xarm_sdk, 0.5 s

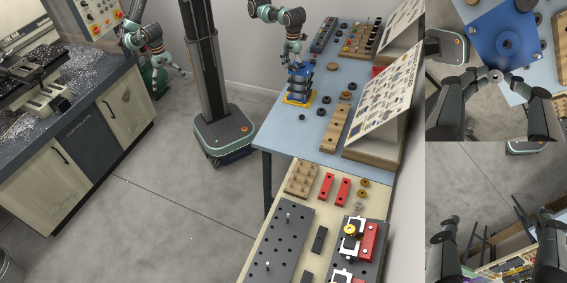R 438 -362 1097, 12 2 -99, 0 100 2, 126, tips 0 -75 146, 12 74 147, -12 74 147. L 605 176 1046, -1 0 -100, 99 14 -1, 26, tips 0 22 145, 12 -21 146, -12 -21 146. Base. Camera 1554 -525 1866, -65 17 -74, 41 90 -15
right.set_servo_cartesian([437.6, -362.5, 1096.9, 178.6, 6.7, 180.0])
right.set_gripper_position(850)
right.move_thumb(0.0, -74.9, 145.6)
right.move_index(11.5, 73.6, 146.7)
right.move_middle(-11.5, 73.6, 146.7)
left.set_servo_cartesian([605.3, 176.4, 1046.1, -179.7, -0.1, 98.1])
left.set_gripper_position(174)
left.move_thumb(0.0, 22.1, 145.3)
left.move_index(11.5, -20.9, 146.2)
left.move_middle(-11.5, -20.9, 146.4)
base.move(0.0, 0.0, 0.0)

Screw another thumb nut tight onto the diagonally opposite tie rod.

right.set_servo_cartesian([437.8, -362.5, 1096.9, 178.7, 6.7, 180.0])
left.set_servo_cartesian([605.5, 177.2, 1046.1, -179.9, -0.2, 127.2])
left.set_gripper_position(189)
left.move_thumb(0.0, 22.4, 145.2)
left.move_index(11.5, -21.4, 146.2)
left.move_middle(-11.5, -21.4, 146.3)
